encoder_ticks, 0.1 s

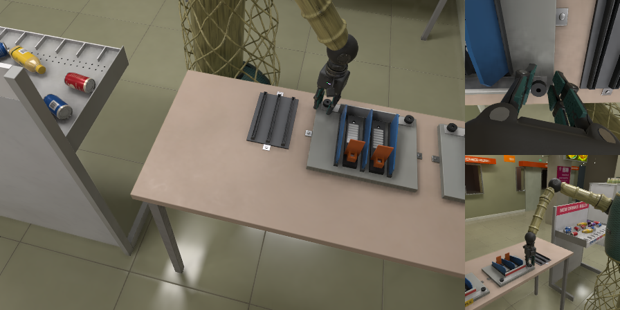R joints 112 15 28 97 -62 -36 -60, 750 -118 49, 0 0 -100, -91 -41 0, 34. Torso joints 799. Base. Camera 1289 -842 990, -47 31 -83, 54 84 1
3325,2221,2368,3146,1341,1636,1364,34,799,0,0,2048

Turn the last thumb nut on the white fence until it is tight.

3319,2218,2372,3131,1350,1627,1354,34,799,0,0,2048
